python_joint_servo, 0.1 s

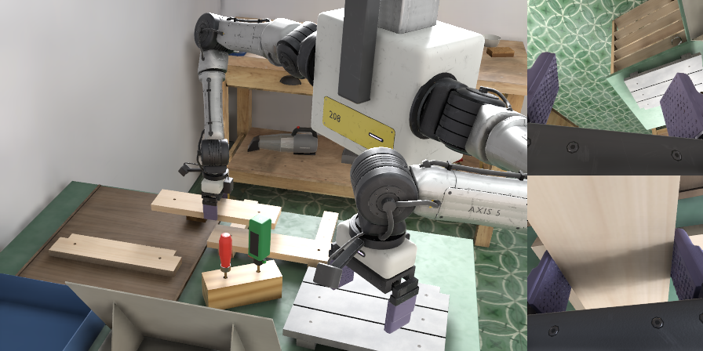R joints -23 85 -48 118 33 -38 110, 146 -461 95, 0 0 -100, -77 -64 0, 87. L joints 108 71 -96 108 99 -98 37, 461 410 521, 0 0 -100, 0 -100 0, 94. Torso joints 541. Base. Camera 979 855 1088, -53 -69 -50, -80 60 2
right.servo_j([-0.393, 1.486, -0.829, 2.062, 0.580, -0.661, 1.914])
right.gripper.move(0.087)
left.servo_j([1.884, 1.238, -1.684, 1.876, 1.724, -1.715, 0.644])
left.gripper.move(0.094)
torso.move(0.541)
base.move(0.000, 0.000, 0.000)

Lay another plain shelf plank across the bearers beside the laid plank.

right.servo_j([-0.483, 1.471, -0.861, 2.152, 0.353, -0.703, 2.112])
right.gripper.move(0.077)
